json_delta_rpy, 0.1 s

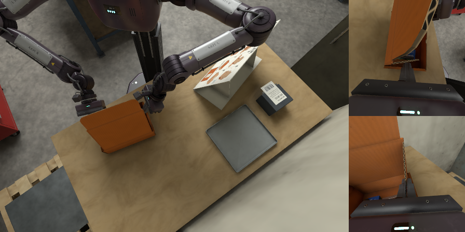R 564 -72 1011, 83 35 -43, 37 -93 -5, 2. L 454 122 1035, 26 -43 -87, -86 -51 0, 0. Base. Camera 713 288 1786, -32 -4 -95, -15 99 1

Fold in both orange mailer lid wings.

{"right": {"position": {"x": -2.5, "y": -0.9, "z": -4.9}, "rotation": {"roll": 1.6, "pitch": -2.8, "yaw": -0.5}, "grip": 0.00}, "left": {"position": {"x": -2.5, "y": -1.6, "z": -4.0}, "rotation": {"roll": 0.3, "pitch": 0.1, "yaw": 0.4}}}
